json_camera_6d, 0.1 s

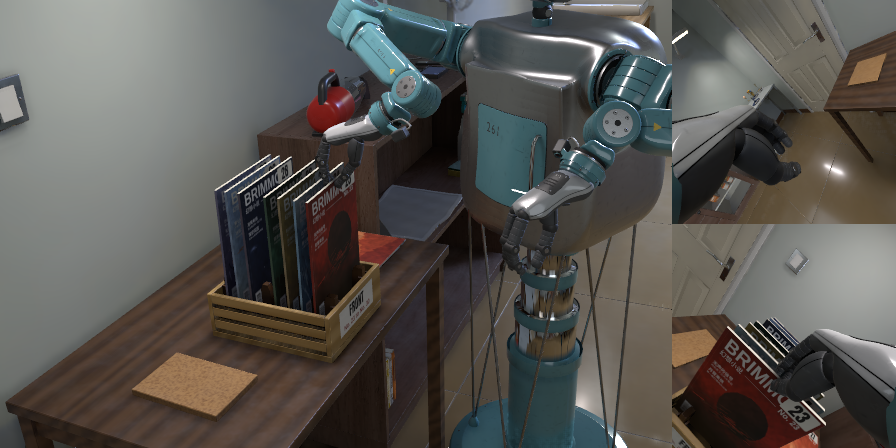R -4 -82 1444, -22 87 43, -94 -31 15, 3, tips 15 38 124, 21 57 126, 4 55 125. L 276 54 1125, -8 94 33, 86 -10 50, 25, tips 15 -27 124, 22 -67 125, 4 -67 125. Base. Camera 842, -6 -91 -41
{"right": {"position": [-0.004, -0.082, 1.444], "rotation": [-0.263, 0.375, -0.889, -0.940, -0.307, 0.148], "gripper": 0.003, "thumb": [0.015, 0.038, 0.124], "index": [0.021, 0.057, 0.126], "middle": [0.004, 0.055, 0.125]}, "left": {"position": [0.276, 0.054, 1.125], "rotation": [-0.505, -0.327, 0.799, 0.859, -0.101, 0.501], "gripper": 0.025, "thumb": [0.015, -0.027, 0.124], "index": [0.022, -0.067, 0.125], "middle": [0.004, -0.067, 0.125]}, "base": [0.000, 0.000, 0.000]}

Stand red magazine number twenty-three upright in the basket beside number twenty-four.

{"right": {"position": [-0.004, -0.083, 1.444], "rotation": [-0.262, 0.375, -0.889, -0.940, -0.307, 0.148], "gripper": 0.006, "thumb": [0.015, 0.037, 0.124], "index": [0.021, 0.057, 0.126], "middle": [0.004, 0.058, 0.125]}, "left": {"position": [0.276, 0.054, 1.125], "rotation": [-0.505, -0.327, 0.799, 0.859, -0.101, 0.501], "gripper": 0.025, "thumb": [0.015, -0.028, 0.124], "index": [0.022, -0.067, 0.125], "middle": [0.004, -0.067, 0.125]}, "base": [0.000, 0.000, 0.000]}
